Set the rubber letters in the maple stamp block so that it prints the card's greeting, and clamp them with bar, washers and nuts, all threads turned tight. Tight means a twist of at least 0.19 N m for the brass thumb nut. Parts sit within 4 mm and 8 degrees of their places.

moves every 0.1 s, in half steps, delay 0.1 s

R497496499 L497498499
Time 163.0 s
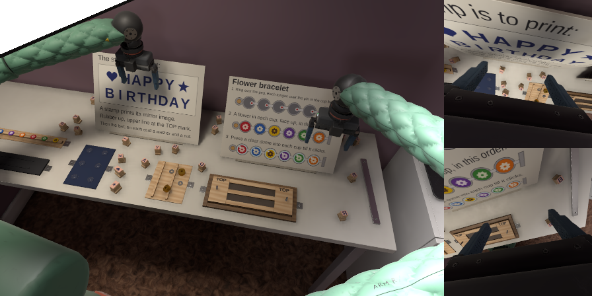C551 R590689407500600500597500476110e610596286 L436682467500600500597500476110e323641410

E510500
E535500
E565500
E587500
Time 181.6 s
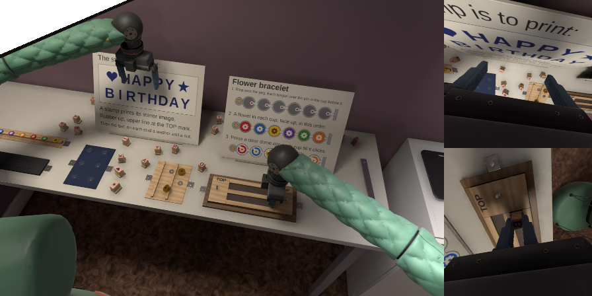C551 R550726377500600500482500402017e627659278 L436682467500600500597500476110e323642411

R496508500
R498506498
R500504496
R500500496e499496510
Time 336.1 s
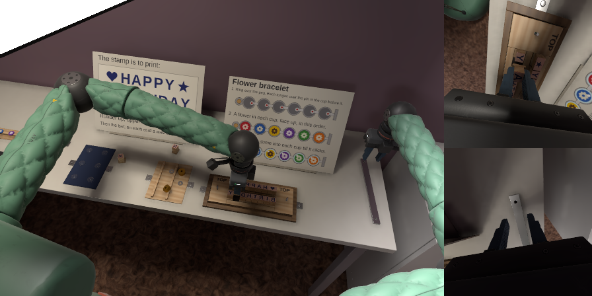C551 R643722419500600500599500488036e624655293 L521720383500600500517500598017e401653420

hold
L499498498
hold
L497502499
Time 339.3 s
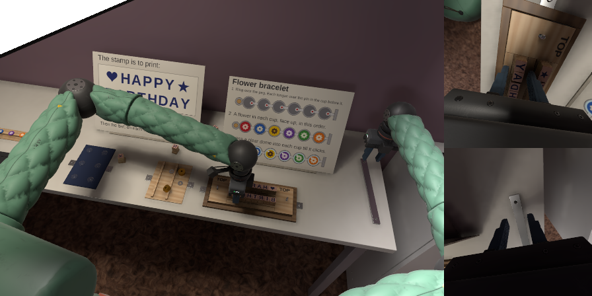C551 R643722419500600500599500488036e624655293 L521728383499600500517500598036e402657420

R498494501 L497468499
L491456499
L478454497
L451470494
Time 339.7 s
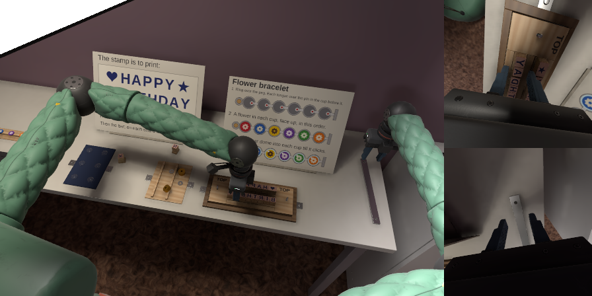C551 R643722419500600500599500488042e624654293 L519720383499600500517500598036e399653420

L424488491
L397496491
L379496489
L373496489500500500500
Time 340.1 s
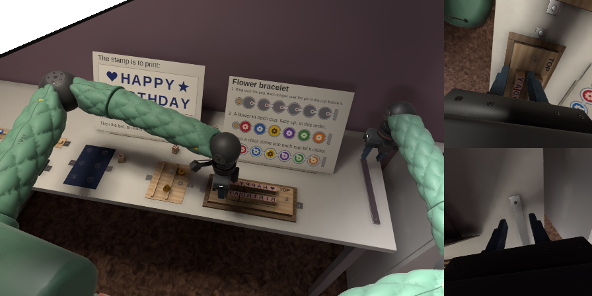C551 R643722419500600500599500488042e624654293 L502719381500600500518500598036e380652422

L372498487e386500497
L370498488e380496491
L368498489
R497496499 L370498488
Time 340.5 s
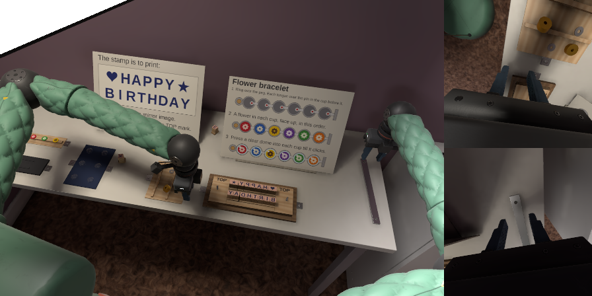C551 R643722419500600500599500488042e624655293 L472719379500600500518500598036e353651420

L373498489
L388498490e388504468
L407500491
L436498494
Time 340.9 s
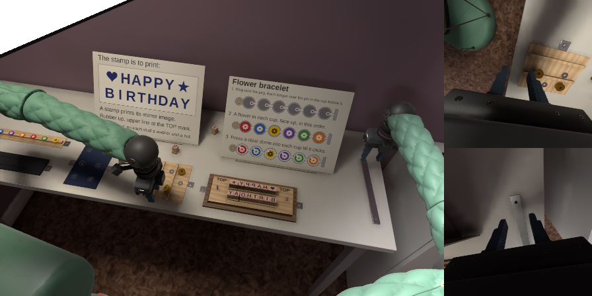C551 R643722419500600500599500488042e624655293 L450719377500600500518500598036e328652413

L462498495
L482498498
hold
hold
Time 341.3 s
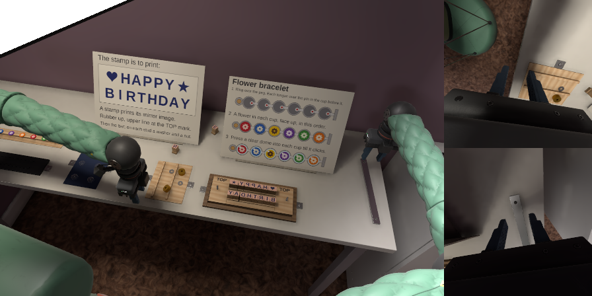C551 R643722419500600500599500488042e624655293 L442719377500600500518500598036e322652411

hold
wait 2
R497494497
hold
hold
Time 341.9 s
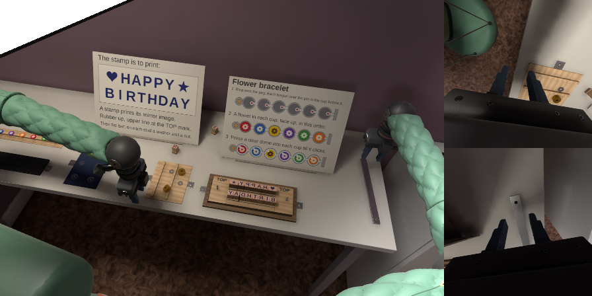C551 R643722419500600500599500488042e624655293 L442719377500600500518500598036e322652411

R497506497
R497522497
R499542496
R499554496
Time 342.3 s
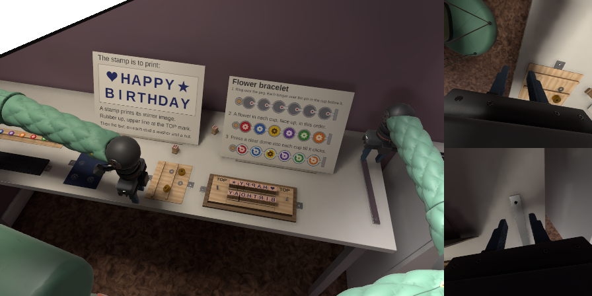C551 R643725419500600500599500488042e624657293 L442719377500600500518500598036e322652411

R499550496
R499530496
R497512497
Re494498519
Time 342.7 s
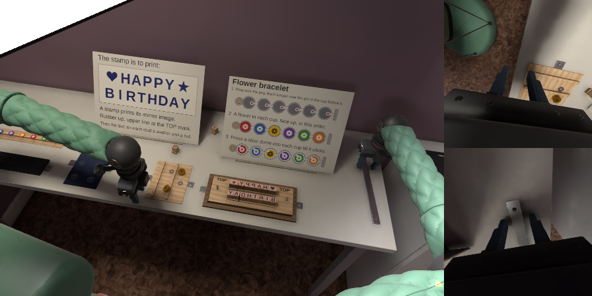C551 R643735418500600500599500488042e624660293 L443719377500600500518500598036e322652411

hold
R499494498500500500460
R499496498500502500460
R497496499500502500460
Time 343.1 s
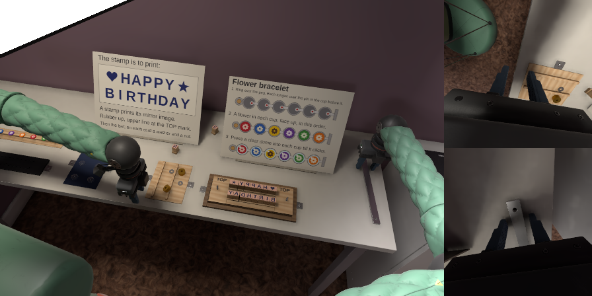C551 R643735418500600500599500487029e624659294 L442719377500600500518500598036e322652411

R497496499500500500471
hold
hold
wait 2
R497482497
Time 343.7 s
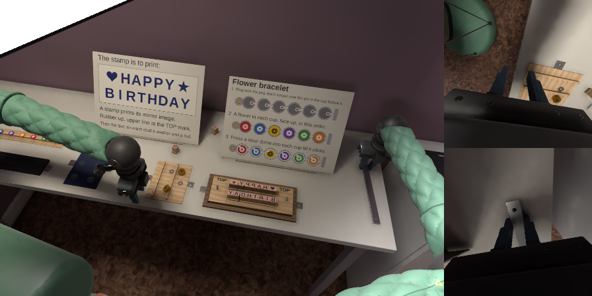C551 R643735418500600500599501487021e624659294 L442719377500600500518500598036e322652411

R497464497
R497442499
R497428497
R489438487
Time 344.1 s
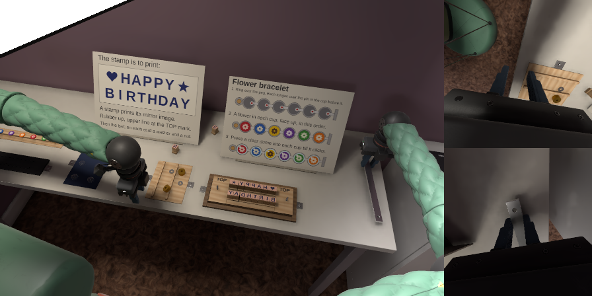C551 R643725418500600501599501487021e624656292 L442719377500600500518500598036e322652411

R480460473
R466480453e507496468
R451490435e511498454
R438494429498498501500e511506447
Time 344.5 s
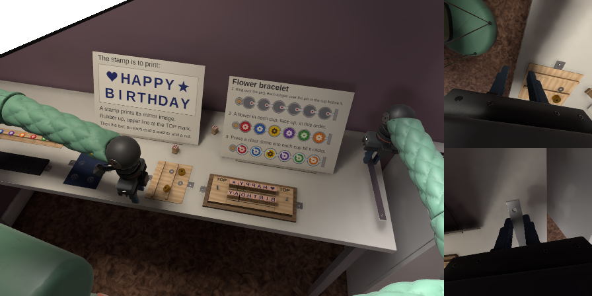C551 R638720411500600501599500487021e627655281 L443719377500600500518500598036e322652411

R430496430498496501500e509510448
R423496434498490501500e506504453
R417498443498484501500
R412494451498478501500
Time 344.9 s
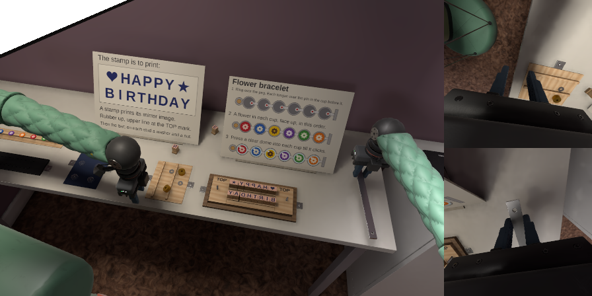C551 R622720396500600501600500492021e628656268 L442719377500600500518500598036e322652411

R410496456499470503500
R405498467499464503500
R401498474498460501500
R400496483498460501500e498494524
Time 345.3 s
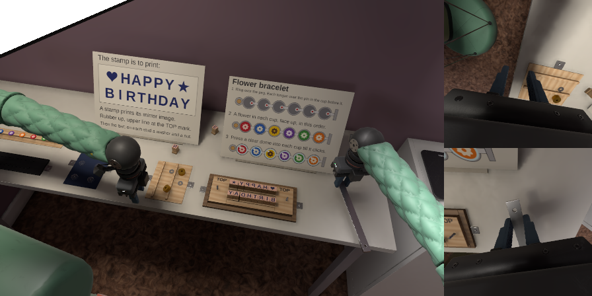C551 R600720388500600500598500520021e629657264 L442719377500600500518500598036e322652411

R400496489500460500500e497492533
R401496496500460500500e496492542
R402496500498460501500e496494548
R401496504498460501500e492492560
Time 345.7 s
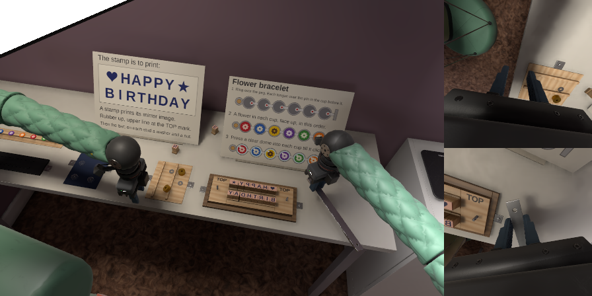C551 R582720387500600501589500545021e628655271 L442719377500600500518500598036e322652411

R400496507500460500500
R401494508500460500500
R401494508500460500500
R399496509500460500500e484490578
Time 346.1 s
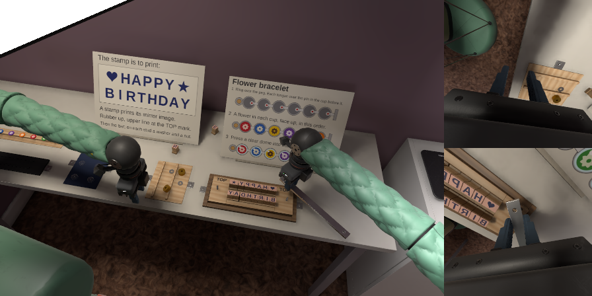C551 R558720389500600500569500572021e626654283 L442719377500600500518500598036e322653411

R399496509500460500500e478488585
R401496508500460500500e477490583
R400498507500460500500e473494584
R399496503500462500500e470492586
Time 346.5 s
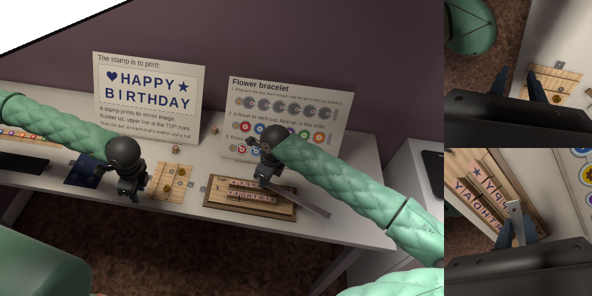C551 R539720391500600500548500588021e622651299 L442719377500600500518500598036e323652411

R399496498499464498500e466492587
R407496496500470500500
R413498494500474500500
R437504491500484500500
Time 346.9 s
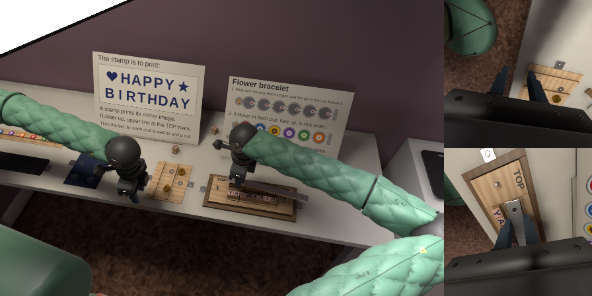C551 R516720391500600500522500598021e616650315 L442719377500600500518500598036e323652411

R461508491500490500500
R481506494
hold
hold
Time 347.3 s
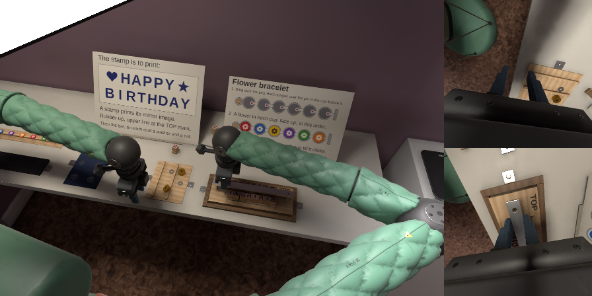C551 R511722390499600500517500598021e614651319 L442719377500600500518500598036e323652411

hold
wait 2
R500498500499500498500
hold
hold
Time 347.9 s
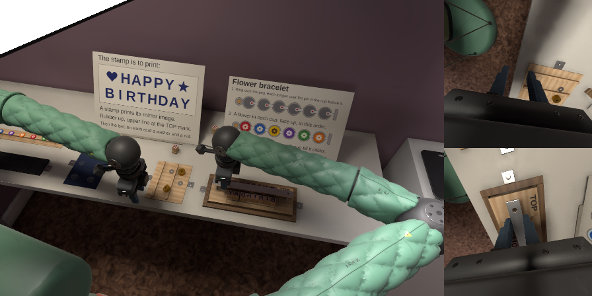C551 R511722390500600500517500598021e614651319 L442719377500600500518500598036e323652411

R497498499
hold
hold
R499498496
R500500494
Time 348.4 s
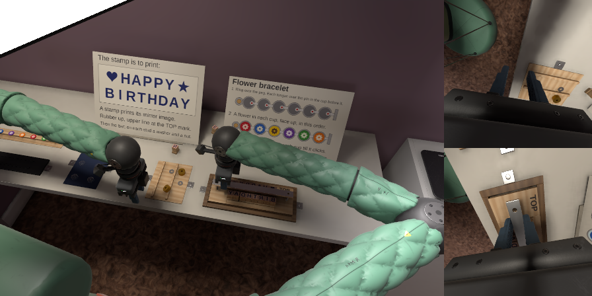C551 R511723390500600500517500598021e614651319 L442719377500600500518500598036e323652411

R500502494
R499504496
R499504498
R497504499
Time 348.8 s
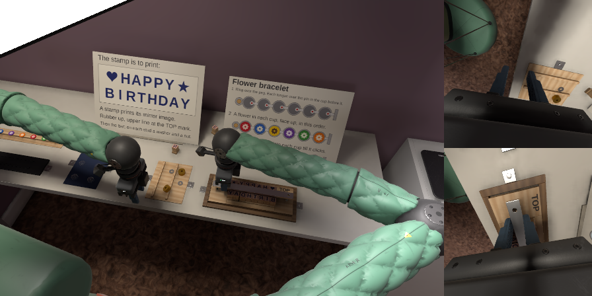C551 R511724390500600500517500598021e614652319 L442719377500600500518500598036e323652411

hold
hold
R499496498
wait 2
R499500498
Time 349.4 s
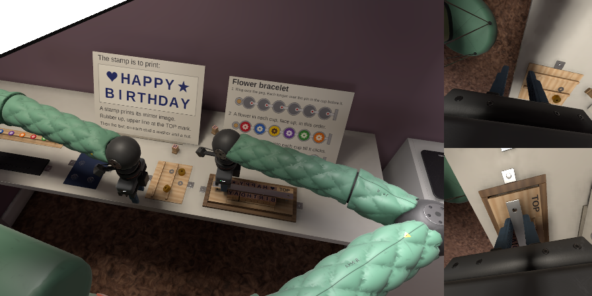C551 R511725390500600500517500598021e614652319 L442719377500600500518500598036e323652411

R499502498
R497504499
R497506499
R499508498e496500508
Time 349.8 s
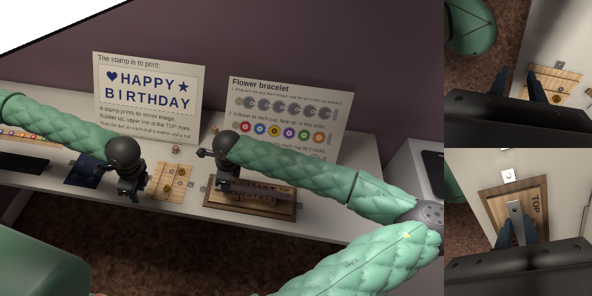C551 R511727390500600500517500598021e614653319 L442719377500600500518500598036e323652411

R499508498
R497506499
R497506499
R499506498
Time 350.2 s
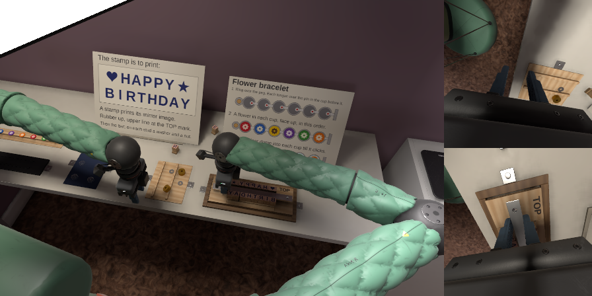C551 R511729390500600500517500598021e614653319 L442719377500600500518500598036e323652411

R499506498
R497502499
hold
hold
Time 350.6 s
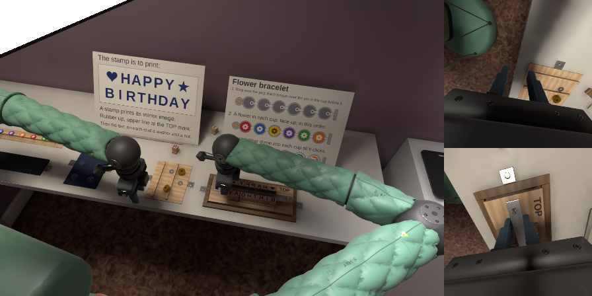C551 R511730390500600500517500598021e614654319 L442719377500600500518500598036e323652411

hold
R499498498500500500515
hold
hold
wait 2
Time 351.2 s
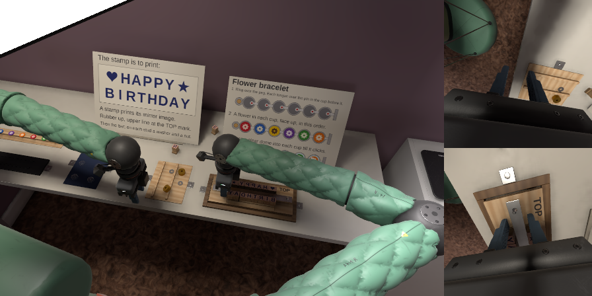C551 R511730390500600500517500598036e614654319 L442719377500600500518500598036e323652411

hold
R497488499
R497474499
R499460498
R503448497
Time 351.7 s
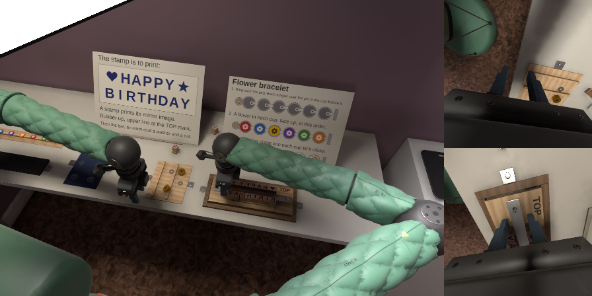C551 R511727390500600500517500598036e614652319 L442719377500600500518500598036e323652411

R519452493 L503498501500500500494
R543470489e518490462 L514498508
R572490480 L531500521
R599496474 L551502535
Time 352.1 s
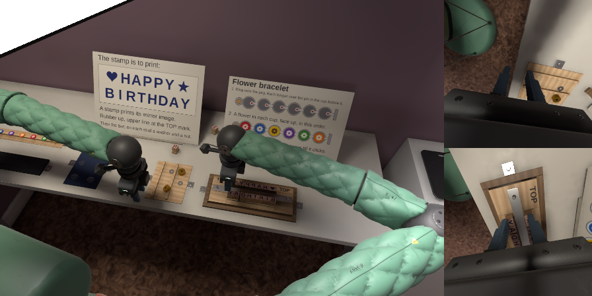C551 R518719388500600500517500598036e618650309 L445719378500600500518500598030e326652412

R616498468 L571504549e562502524
R622498468 L586504560
R624496467e530514389 L585504563502500499500
R624496467e520512397 L576504555
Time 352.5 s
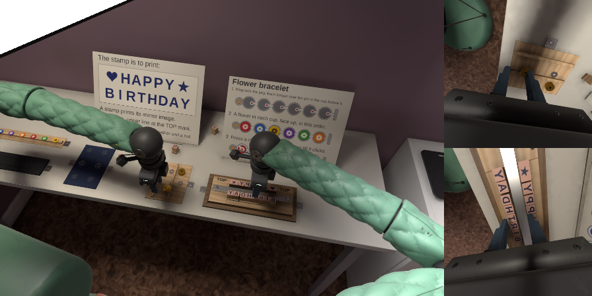C551 R544719382499600500517500598036e626654283 L461721390499600500518501598030e341652418

R619496469e514512405 L553502540
R623498468 L536502528
R621494469 L517496513
R620498467 L504498505
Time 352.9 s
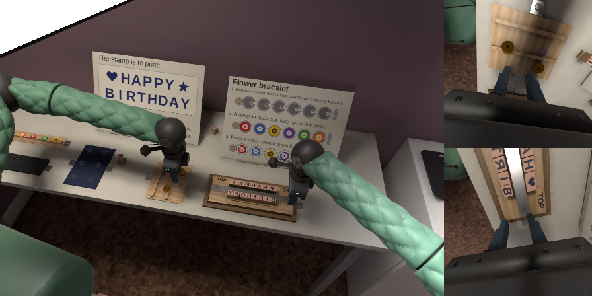C551 R571719375499600500517500599036e629657260 L472721398499600500517500598030e349653419

R623496468
R624496467
R622498468
R625498469
